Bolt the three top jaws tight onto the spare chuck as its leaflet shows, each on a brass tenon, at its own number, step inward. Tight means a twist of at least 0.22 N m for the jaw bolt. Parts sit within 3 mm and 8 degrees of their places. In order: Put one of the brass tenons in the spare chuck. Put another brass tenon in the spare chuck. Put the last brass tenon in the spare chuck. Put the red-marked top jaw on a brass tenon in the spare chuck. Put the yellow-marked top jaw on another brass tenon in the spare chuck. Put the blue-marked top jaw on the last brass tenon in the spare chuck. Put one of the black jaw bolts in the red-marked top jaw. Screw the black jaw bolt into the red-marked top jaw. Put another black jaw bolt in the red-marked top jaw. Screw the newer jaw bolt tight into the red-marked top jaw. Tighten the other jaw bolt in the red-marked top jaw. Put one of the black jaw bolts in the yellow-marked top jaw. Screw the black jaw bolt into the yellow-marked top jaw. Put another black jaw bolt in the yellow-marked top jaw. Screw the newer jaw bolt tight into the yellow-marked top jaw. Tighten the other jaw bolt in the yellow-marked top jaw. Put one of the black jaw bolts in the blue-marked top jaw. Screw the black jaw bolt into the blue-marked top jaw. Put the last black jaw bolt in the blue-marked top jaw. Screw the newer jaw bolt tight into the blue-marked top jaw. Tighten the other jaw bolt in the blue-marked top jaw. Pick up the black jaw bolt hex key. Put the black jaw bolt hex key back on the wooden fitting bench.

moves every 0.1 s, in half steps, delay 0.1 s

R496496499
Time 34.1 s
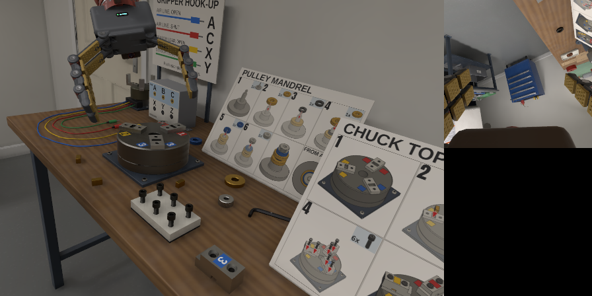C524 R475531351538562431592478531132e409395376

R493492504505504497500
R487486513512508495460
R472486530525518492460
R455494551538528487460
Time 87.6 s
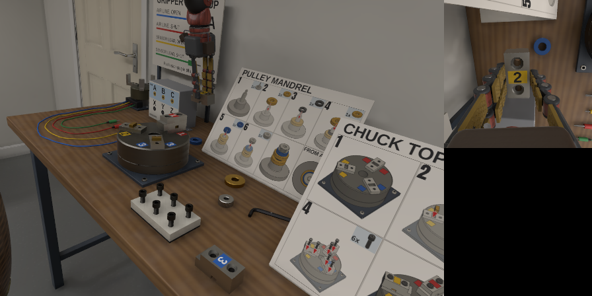C524 R490558495513599508434515427035e418451415

R495490497
hold
hold
hold
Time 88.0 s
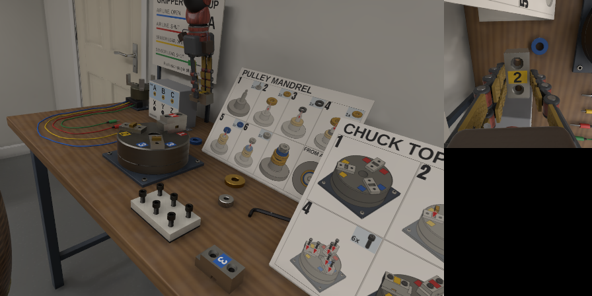C524 R489558495513599508434514426035e417450414

hold
hold
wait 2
R490488491496484499500
R482484481494466499500
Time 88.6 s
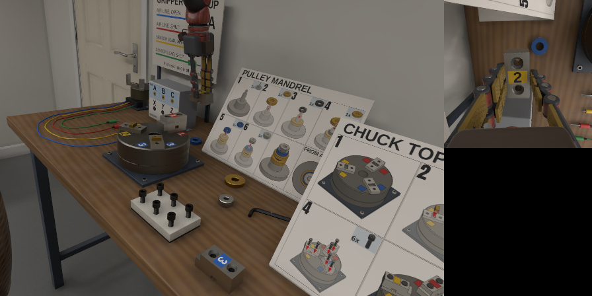C524 R489558495513599508434515426035e417450414

R470480470493444496500
R462476460490424498500
R455474454488412497500
R456474452486406497500
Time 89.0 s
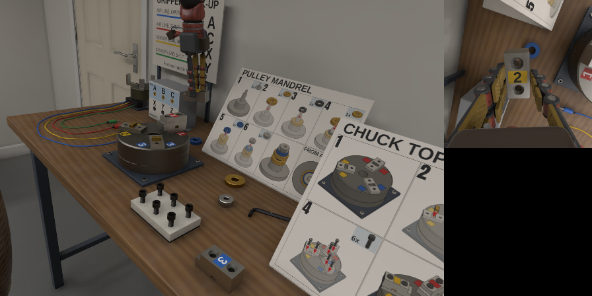C524 R484555489512599507469511405035e413444410

R454476450486402499500
R454478450488400499500
R454480450488402499500
R453482449488402499500
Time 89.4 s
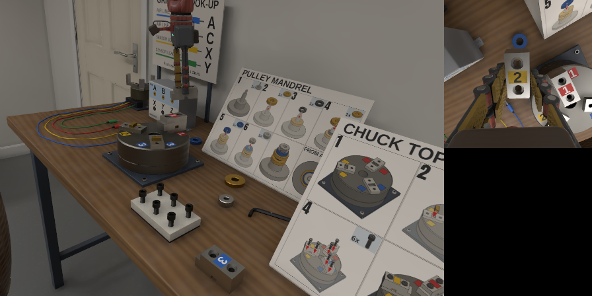C524 R474551477509599506549501413035e405434400

R452482451490400500500
R452484451490400500500
R453486449490402500500
R453490449491402502500
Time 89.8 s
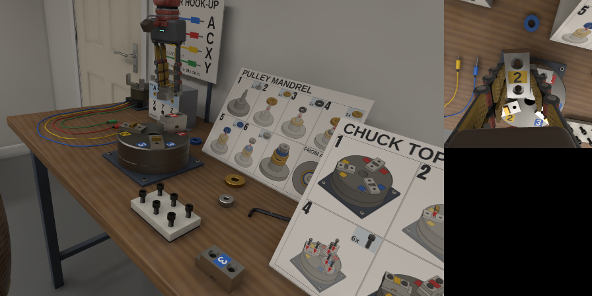C524 R464549467507600504595495469035e399428393

R453494449491402502500
R453498449493400502500
R453502449493400502500
R454506450493402502500
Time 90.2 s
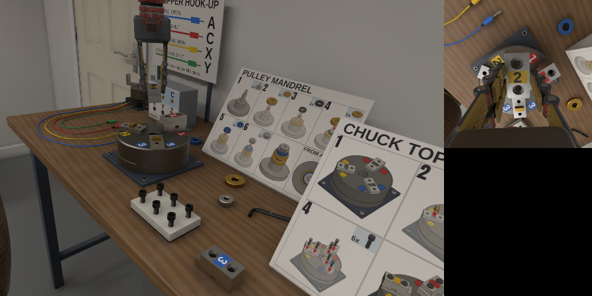C524 R455549456503600503590496543035e393423386

R457514455495404503500
R462522460497408503500
R474532473498424501500
R487538487498444501500
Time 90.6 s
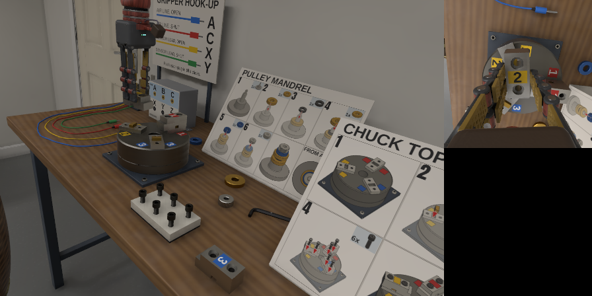C524 R447554447501600501548499588035e391422383

R495534495498470501500
R499528498
R499510498
hold
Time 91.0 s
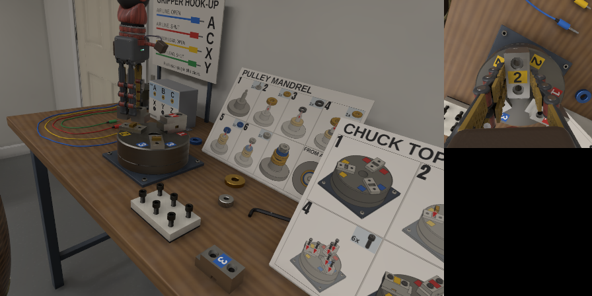C524 R446563446500600499524500597035e393425386

hold
hold
hold
hold
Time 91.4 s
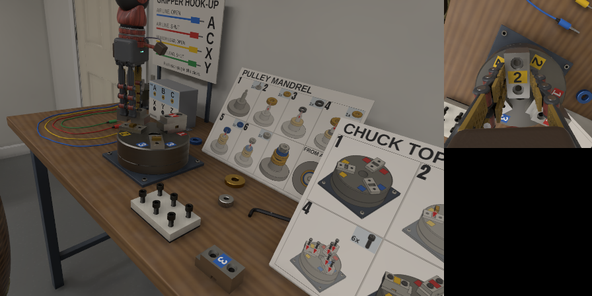C524 R445563446500600500524500597035e393425386

hold
hold
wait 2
R499494498
R500496498
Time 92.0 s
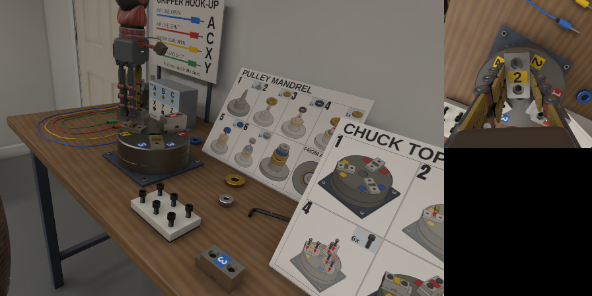C524 R446563446500600500524500597035e393425386

hold
hold
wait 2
R498496500
R500502500
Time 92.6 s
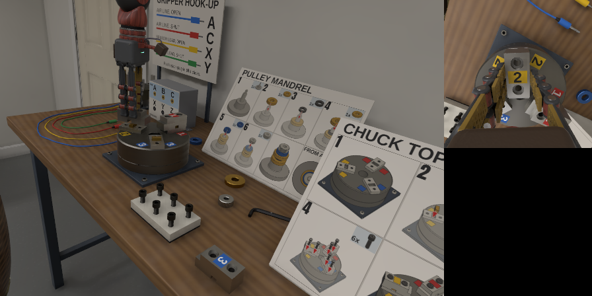C524 R446563446500600500524500597035e394425386

R500504498
R500500498
R499500498
R496502499
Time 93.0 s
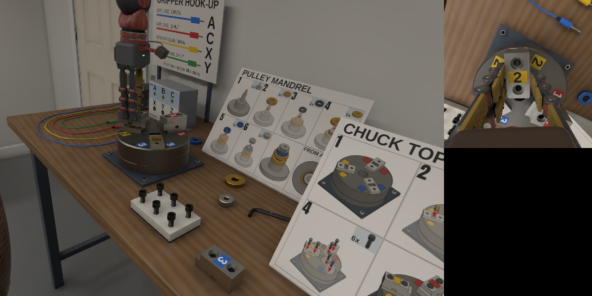C524 R446565446500600500524500597035e394426387

R496506499
R498510500
R498494500
hold
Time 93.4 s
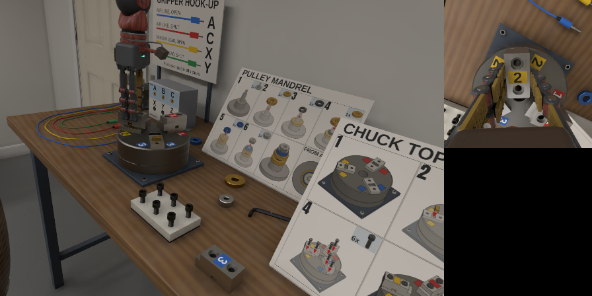C524 R446565446500600500524500597035e395426387

hold
hold
hold
hold
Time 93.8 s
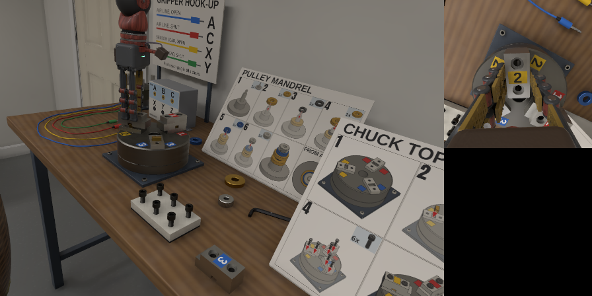C524 R446566446500600500524500597035e395426387

R497492497
hold
R497494497
R496496499
R496496499
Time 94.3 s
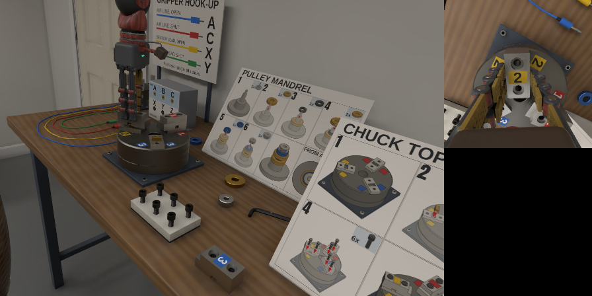C524 R446565446500600500524500597035e394426387

R499496498
R499498498
R499502498
R498504500
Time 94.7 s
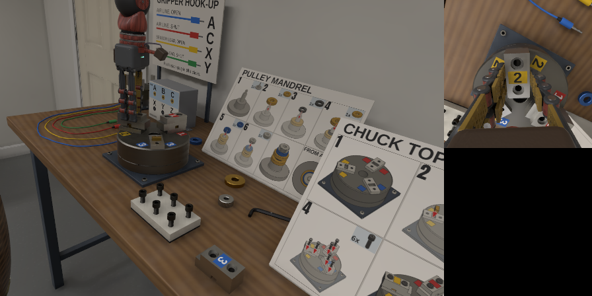C524 R446566446500600500524500597035e395426387

R498504500
R499502498
R499502498
hold
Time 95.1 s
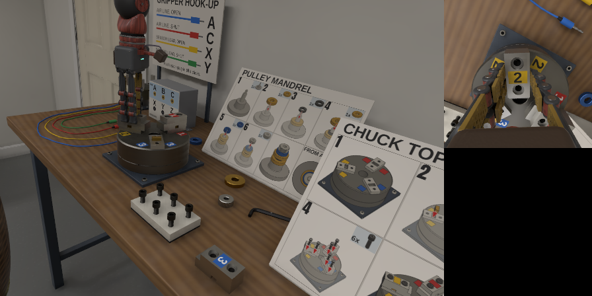C524 R446567446501600500524500597035e395427388

hold
R498504500502500500515
hold
hold
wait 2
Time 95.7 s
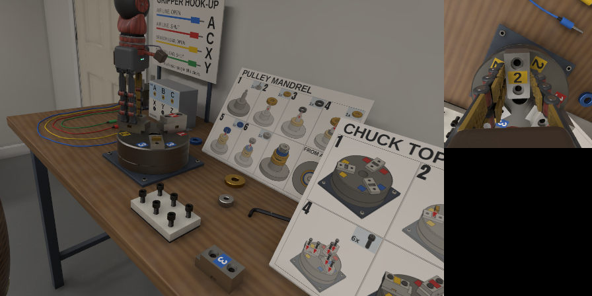C524 R446568446501600500524500597037e395427388

hold
hold
hold
hold
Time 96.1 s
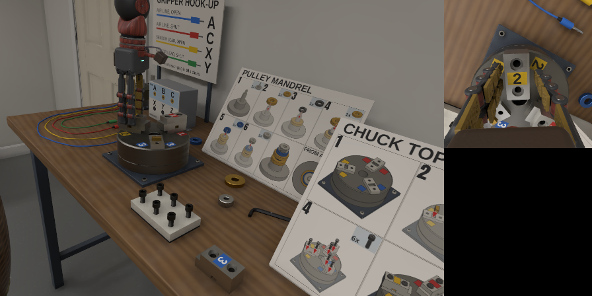C524 R446568446500600500524500597050e395427388

hold
R498478500
R499458496
R510438478
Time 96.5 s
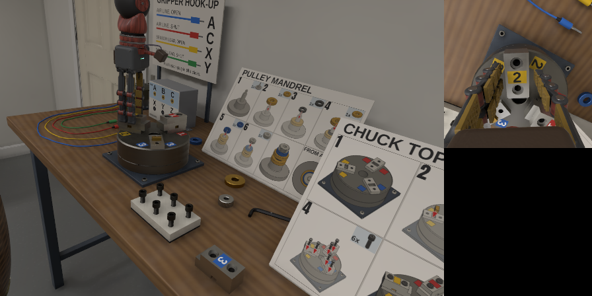C524 R446565446501600501524499597050e395427388

R523434454500502502504
R545456426500508502500
R558490403498512500500
R568512391498514500500
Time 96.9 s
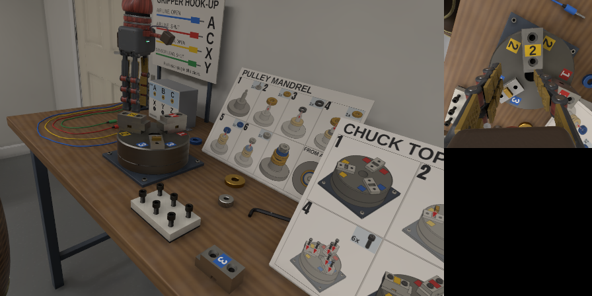C524 R455556432500600501529499596053e393421377

R566516390500516500500
R564518390498516500500
R564516390498514500500
R564516390498514500500
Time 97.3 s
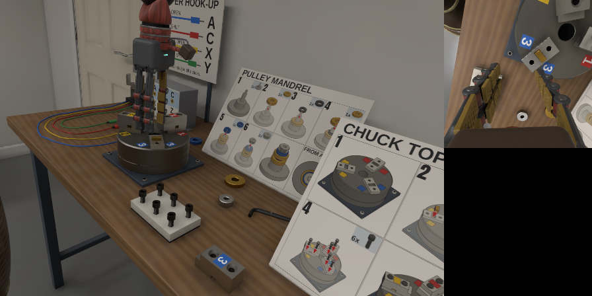C524 R468559411499600501538499592054e398422372

R564516390499514498500
R564516390497514497500
R564514390497516497500
R565516392498516500500
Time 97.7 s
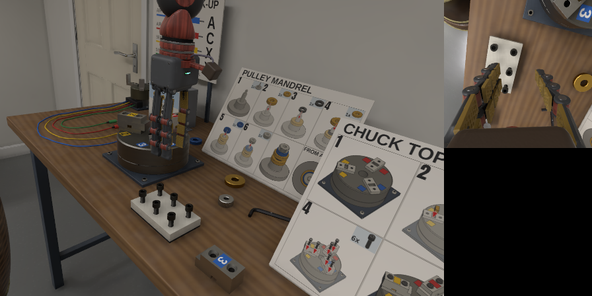C524 R484563385500600501549499587054e408425363

R563516392498514500500
R564516390497514497500
R564516390497516497500
R563518394499516498500
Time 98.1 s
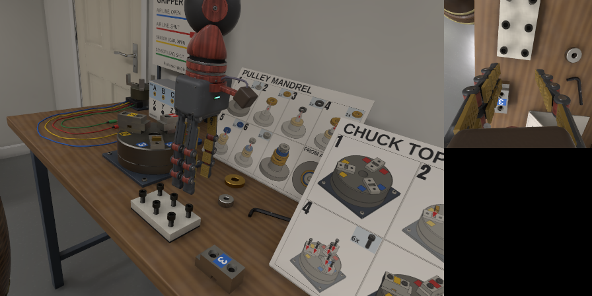C524 R499567362500600501559499581054e419430354

R559522401499514498500
R544534422498512500500
R530544445496510499500
R515542471497506497500
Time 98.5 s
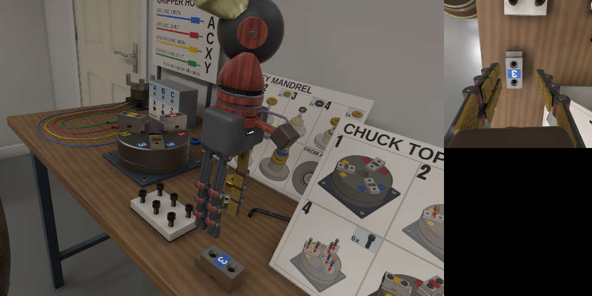C524 R509573346499600501565500576054e427436348

R505530489499504498500
R499514496
R497504497
hold
